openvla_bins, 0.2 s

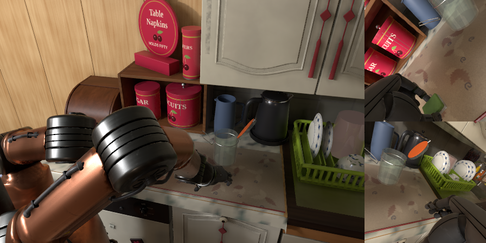R 90 192 846, -11 63 77, 90 -26 34, 81, tips 13 -10 103, 18 89 104, 3 90 105, -11 90 102. L -77 178 1013, 0 84 54, -16 53 -83, 12, tips 13 -21 104, 13 -55 105, 6 -37 61, -8 -34 54. Camera 741, -1 -86 -52

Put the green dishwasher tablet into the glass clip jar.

140 121 149 153 128 139 255 128 128 128 128 128 128 128 128 128 128 128 128 152 103 129 132 149 143 0 128 127 128 128 129 128 128 128 126 128 128 128
